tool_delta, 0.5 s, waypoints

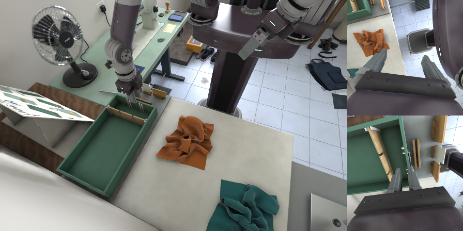R -182 545 446, -1 100 0, 40 1 92, 21. L 233 336 463, -28 94 21, 72 7 69, 94. Base. Camera 657, -3 84 54, 100 4 0

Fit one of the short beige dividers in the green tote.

R444608498499500500500 L500501500500500500500 B500500500
